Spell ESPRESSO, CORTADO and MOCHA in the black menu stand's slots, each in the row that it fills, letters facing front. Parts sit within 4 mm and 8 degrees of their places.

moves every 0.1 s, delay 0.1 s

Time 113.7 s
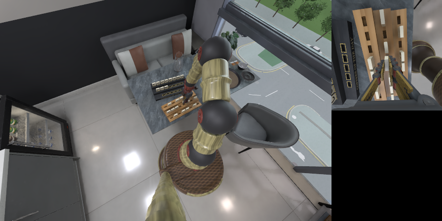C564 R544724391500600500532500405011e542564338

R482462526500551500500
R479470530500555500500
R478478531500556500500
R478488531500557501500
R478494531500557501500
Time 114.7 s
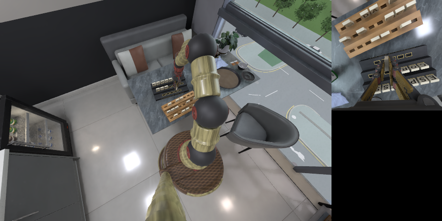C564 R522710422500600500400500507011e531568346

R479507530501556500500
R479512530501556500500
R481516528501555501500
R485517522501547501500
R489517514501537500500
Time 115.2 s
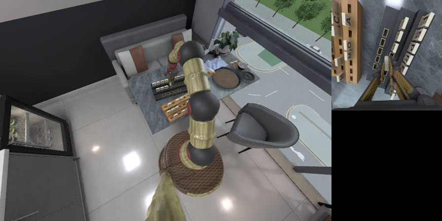C564 R513717436500600500448500585011e526582356

R494514507501522500500
R498511502501509500500
R501506499501502501500
R501502499
hold
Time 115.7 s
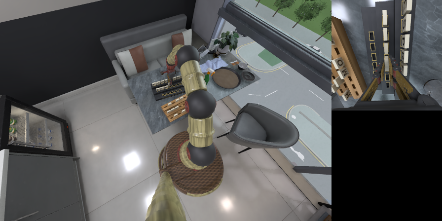C564 R511723438500600500466500594011e524586358

hold
Re497502505
hold
hold
R501505498
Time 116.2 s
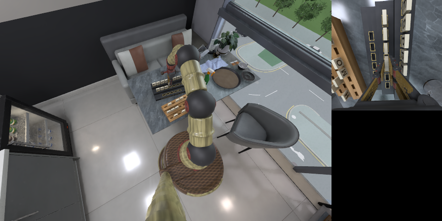C564 R511723439500600501466499594011e524586359

R501510498
R501513498
R501511500
R501509499
R501508498
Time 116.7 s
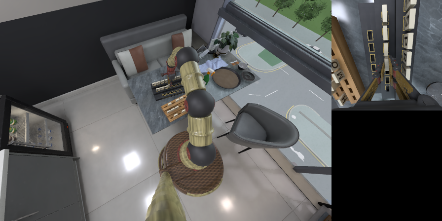C564 R511730438500600500466500594011e524590360

R500505498
R500504499
R500502499
hold
hold
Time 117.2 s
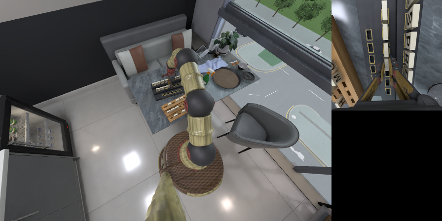C564 R511732439500600501466499594011e524592361

R500500499500500500508
hold
hold
hold
hold
hold
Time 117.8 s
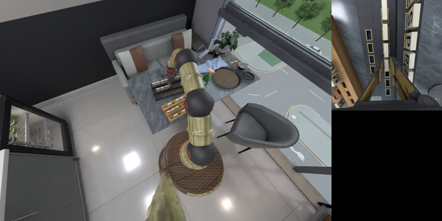C564 R511732438500600501466500594019e524592361

hold
hold
hold
R500496499
R500492499
R500483498
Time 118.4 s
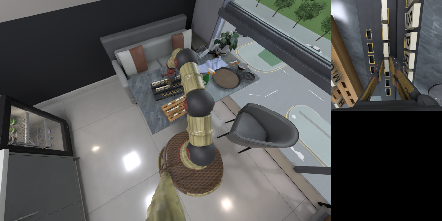C564 R511732438500600501466499594019e524591361

R500476497
R500471490
R500473480500498500500
R499479468500497500500
R499488457499496500500
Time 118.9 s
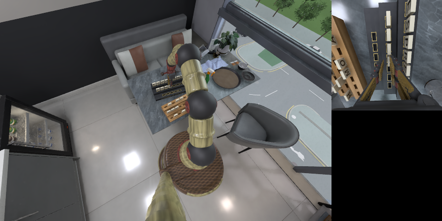C564 R511720433500600501464499593019e524579354

R498494451499496500500
R498497449499496500500
R498498449499495500500
R498499449499495500500
R498500449499496500500
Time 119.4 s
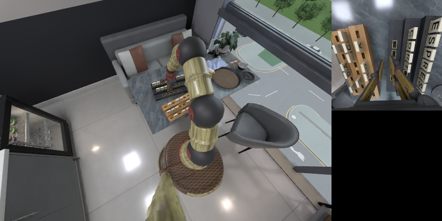C564 R510718409500600501457499590019e524567342

R499501450499496500500
R499502454499496500500
R499502462499496500500
R500503474
R500503486
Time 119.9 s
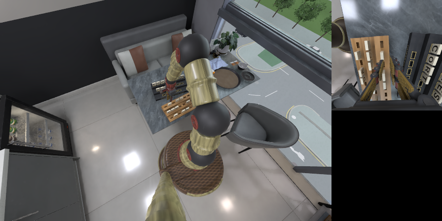C564 R509720386500600500451500587019e522561334

hold
R501500499
hold
hold
hold
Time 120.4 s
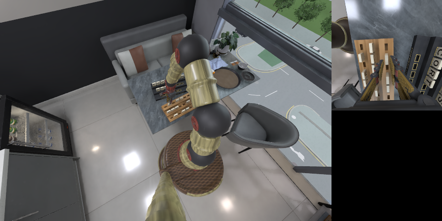C564 R509721384500600500451500587019e522561334

hold
hold
R501499499
R502499499
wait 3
R500507499
R500517500
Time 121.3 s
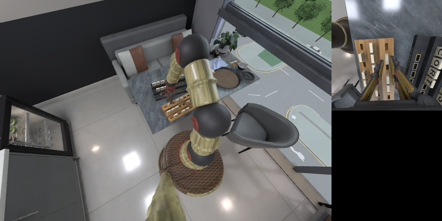C564 R509722384500600500451500587019e522562335

R501523499
R501522500501499500490
R501516499
R501509499
R501503499
